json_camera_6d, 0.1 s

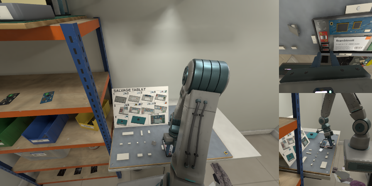R 188 360 657, -10 96 26, 99 7 14, 29. Base. Camera 731, 0 -79 -61
{"arm": {"position": [0.188, 0.360, 0.657], "rotation": [-0.115, -0.269, 0.956, 0.988, 0.065, 0.138], "gripper": 0.029}, "base": [0.000, 0.000, 0.000]}

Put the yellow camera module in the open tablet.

{"arm": {"position": [0.188, 0.356, 0.654], "rotation": [-0.115, -0.268, 0.957, 0.988, 0.066, 0.138], "gripper": 0.029}, "base": [0.000, 0.000, 0.000]}
